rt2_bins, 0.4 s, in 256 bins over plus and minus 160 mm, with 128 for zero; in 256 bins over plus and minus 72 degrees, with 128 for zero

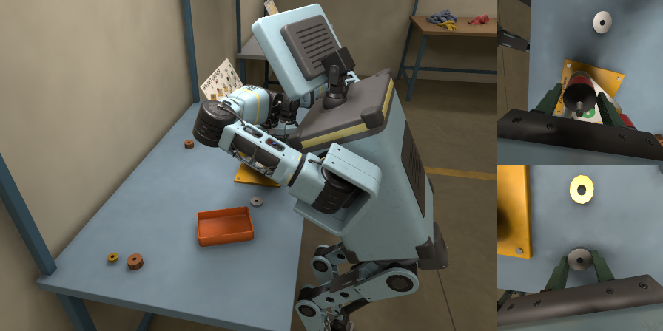R 355 -300 15, -1 0 -100, 58 -82 0, 43. L 344 -50 122, -1 0 -100, 97 23 -1, 65. Base. Camera -20 932 774, 34 -76 -56, -91 -41 -1

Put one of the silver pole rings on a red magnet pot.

0 129 131 159 128 128 137 182 128 129 158 128 128 128 105 128 128 128
